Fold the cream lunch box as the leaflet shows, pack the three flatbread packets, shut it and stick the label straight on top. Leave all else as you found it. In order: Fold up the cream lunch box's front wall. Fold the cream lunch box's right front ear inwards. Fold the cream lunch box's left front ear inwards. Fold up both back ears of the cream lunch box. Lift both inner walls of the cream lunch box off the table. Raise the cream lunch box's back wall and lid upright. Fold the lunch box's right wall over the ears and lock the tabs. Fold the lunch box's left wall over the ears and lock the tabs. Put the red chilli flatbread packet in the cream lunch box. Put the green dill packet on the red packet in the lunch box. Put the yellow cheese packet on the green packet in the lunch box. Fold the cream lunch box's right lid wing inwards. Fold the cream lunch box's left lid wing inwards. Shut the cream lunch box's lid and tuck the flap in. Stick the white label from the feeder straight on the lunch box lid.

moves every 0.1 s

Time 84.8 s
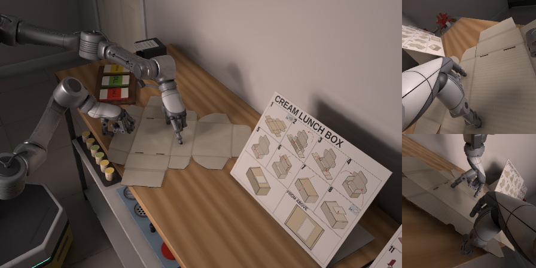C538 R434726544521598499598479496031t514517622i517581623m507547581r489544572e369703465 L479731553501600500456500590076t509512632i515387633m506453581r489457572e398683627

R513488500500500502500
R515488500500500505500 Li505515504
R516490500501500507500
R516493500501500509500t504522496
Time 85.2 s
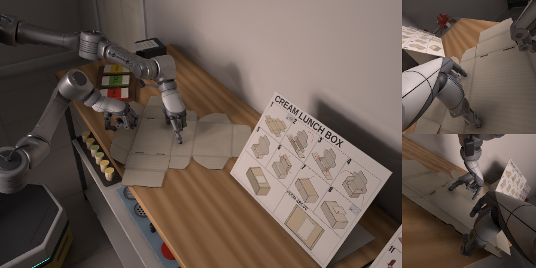C538 R437721544514599499599486496030t514518621i517581623m507547581r489544572e372698466 L479731553501600500456501590075t509512632i516388634m506453581r489457572e398683627

R516495500501500510500
R516497500500501510500
R512500500500501506500t503518498
Rt503515499
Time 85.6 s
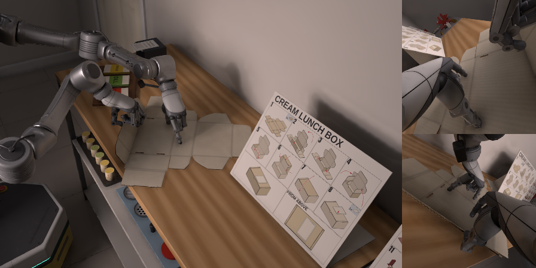C538 R441718544500600499600500496023t516525619i517581623m507547581r489544572e376693469 L479731553501600500456501590075t509512632i517388634m506453581r489457572e398683627

Rt502512500
Rt502510501
Rt501508501
Rt501507502
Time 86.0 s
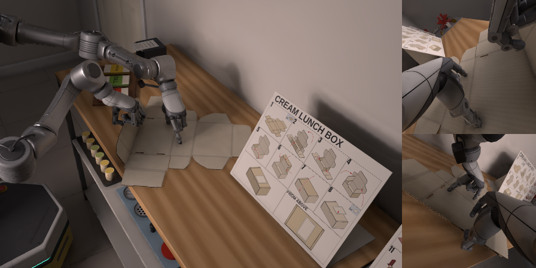C538 R442717544500600500600500496022t516527619i517581623m507547581r489544572e376693469 L479731553501600500456501590075t509512632i517388634m506453581r489457572e398683627

Rt501506502
Rt501506502
Rt501505503
hold
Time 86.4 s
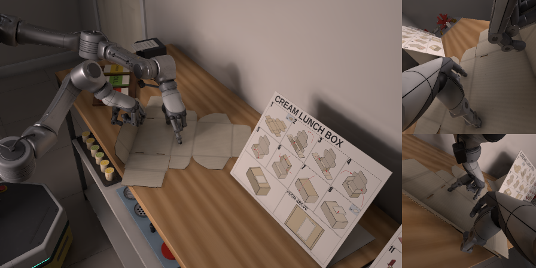C538 R441717544500600500600500496026t515522622i517581623m507547581r489544572e376693470 L479731553501600500456501590075t509512632i517388634m506453581r489457572e398683627

Rt501507502
hold
Rt502511500
R503505498500500499500
